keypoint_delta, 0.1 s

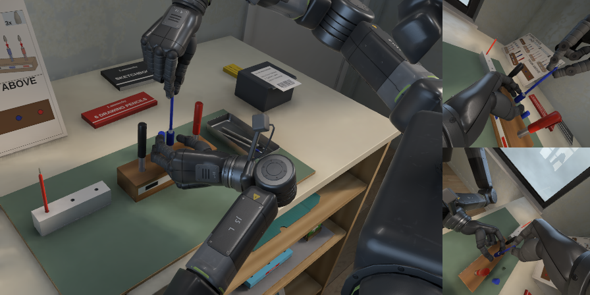R -43 372 653, -2 100 -5, -45 -6 -89, 0, tips 16 39 125, 16 55 126, 7 44 66, -10 41 59, -21 40 53. L -38 484 650, -47 21 86, 87 -1 49, 25, tips 15 -27 124, 24 -67 126, 7 -67 125, -10 -40 66, -21 -39 59. Base. Camera 1376, 7 60 80, 99 -12 0

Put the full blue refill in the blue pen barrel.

R500529500501500500501500500t501507498i501494498m500500500r500499500l500500500 L500500500t500500500i500500500m500500500r500500499l500500500 B500500500
